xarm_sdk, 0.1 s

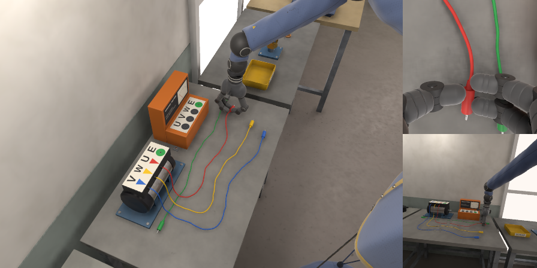R 861 -162 24, 3 5 -100, 96 28 4, 5, tips 0 -16 159, 15 10 160, -15 13 160. Camera 196 655 1099, 47 -44 -76, -70 -71 -2
arm.set_servo_cartesian([860.8, -161.6, 24.4, 177.4, -2.5, 106.3])
arm.set_gripper_position(28)
arm.move_thumb(0.0, -16.3, 158.7)
arm.move_index(15.2, 9.6, 160.0)
arm.move_middle(-15.2, 12.9, 160.1)

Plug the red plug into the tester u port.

arm.set_servo_cartesian([863.2, -138.0, 53.5, 171.7, -9.3, 101.3])
arm.set_gripper_position(0)
arm.move_thumb(0.0, -8.9, 154.7)
arm.move_index(15.2, 3.2, 156.4)
arm.move_middle(-15.2, 5.9, 156.6)
